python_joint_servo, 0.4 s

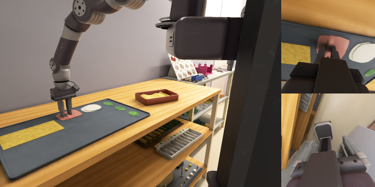R joints -11 14 36 120 0 11 11, 321 -139 1098, 0 0 -100, 0 -100 0, 94. L joints 66 91 2 51 0 36 -15, 264 647 881, 0 0 -100, 78 -63 0, 23. Torso joints 928. Base. Camera -437 267 1195, 96 5 -29, 5 -100 2
right.servo_j([-0.186, 0.244, 0.626, 2.090, 0.002, 0.183, 0.184])
right.gripper.move(0.094)
left.servo_j([1.153, 1.591, 0.034, 0.896, 0.005, 0.622, -0.270])
left.gripper.move(0.023)
torso.move(0.928)
base.move(0.000, 0.000, 0.000)

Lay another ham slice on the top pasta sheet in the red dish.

right.servo_j([-0.188, 0.243, 0.625, 2.090, 0.001, 0.185, 0.187])
left.servo_j([1.148, 1.595, 0.036, 0.895, 0.003, 0.615, -0.263])
left.gripper.move(0.008)
